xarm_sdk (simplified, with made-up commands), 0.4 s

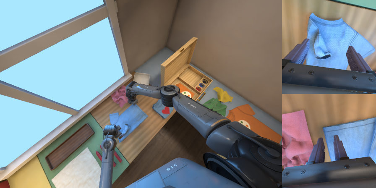R 507 -75 68, 0 0 -100, -94 -34 0, 26. L 316 142 100, 0 0 -100, 94 33 0, 94. Base. Head -25 67. Camera 213 -24 952, 36 -17 -92, -42 -91 0
right.set_servo_cartesian([506.6, -75.3, 68.4, -179.9, 0.1, -70.3])
right.set_gripper_position(232)
left.set_servo_cartesian([316.1, 142.1, 100.2, 180.0, -0.1, 109.6])
left.set_gripper_position(850)
base.move(0.0, 0.0, 0.0)
head.move(-24.6, 66.6)

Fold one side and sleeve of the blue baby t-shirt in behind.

right.set_servo_cartesian([506.4, -75.6, 68.3, -179.9, 0.0, -70.3])
left.set_servo_cartesian([314.4, 133.6, 99.1, 180.0, -0.1, 111.6])
left.set_gripper_position(769)
base.move(-0.1, -0.1, 0.0)
